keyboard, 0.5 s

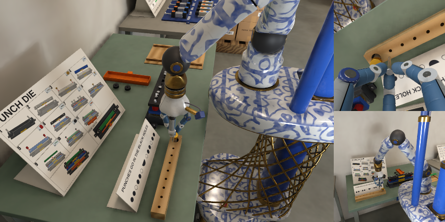R 22 588 573, -1 100 0, -94 -1 -34, 7, tips 0 -12 146, 11 6 146, -8 4 146. Base. Camera 1530, 0 66 75, 100 0 0

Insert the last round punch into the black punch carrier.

> a17 r40 w99 q22 x7 thumb 0 1 0 index -4 -1 -3 middle 3 -1 -2
